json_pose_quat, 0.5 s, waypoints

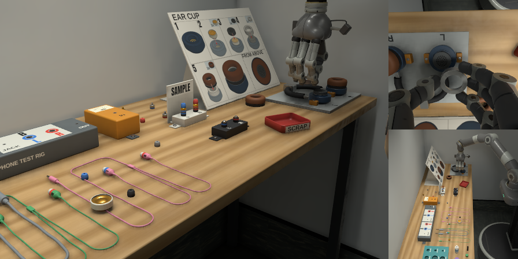R 489 -557 91, 0 0 -100, 16 99 0, 45, tips 0 -34 175, 30 18 178, 0 34 178, -30 17 177. Camera 108 540 326, 55 -76 -34, -81 -59 0
{"arm": {"position": [0.489, -0.557, 0.091], "rotation": [0.002, 0.080, 0.997, 0.002], "gripper": 0.045, "thumb": [0.000, -0.034, 0.175], "index": [0.030, 0.018, 0.178], "middle": [0.000, 0.034, 0.178], "ring": [-0.030, 0.017, 0.177]}}

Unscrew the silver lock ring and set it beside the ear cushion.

{"arm": {"position": [0.585, -0.499, 0.090], "rotation": [-0.002, 0.492, 0.870, 0.000], "gripper": 0.030, "thumb": [0.000, -0.020, 0.172], "index": [0.030, 0.013, 0.177], "middle": [0.000, 0.023, 0.176], "ring": [-0.030, 0.012, 0.175]}}
